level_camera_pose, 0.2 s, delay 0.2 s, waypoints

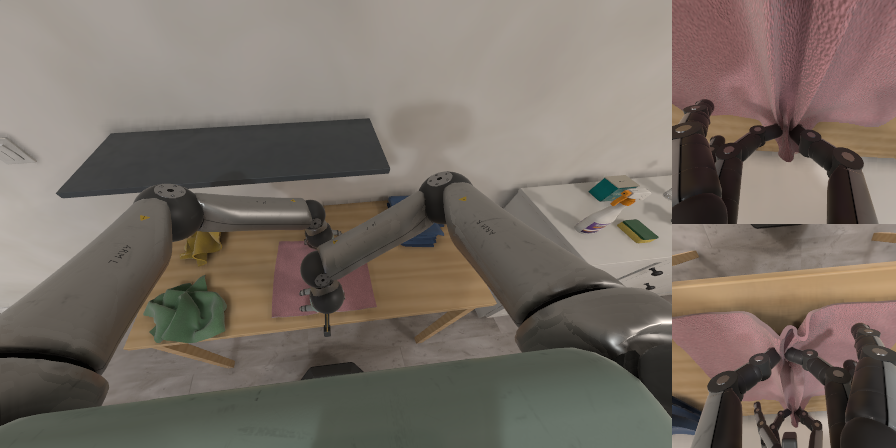R -30 710 251, -4 95 31, -99 -1 -11, 3, tips 0 -12 143, 23 80 145, 0 8 144, -23 78 145. L -59 710 466, -5 88 47, -99 0 -11, 5, tips 0 14 142, 23 -82 143, 0 -8 143, -23 -77 145. Base. Head -6 52. Camera 766, 0 79 61, 100 0 0
R493677313496595531401499489003t500500500i500500500m500500500r500500500 L485678366495588547401500489005t500500500i500500500m500500500r500500500 B500500500 E500500

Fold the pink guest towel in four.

R494667313495595531401498489000t500520490m500471482 L487667366493584553401499489000t500480490i500505502m500528483r500499500 B499500500 E500499
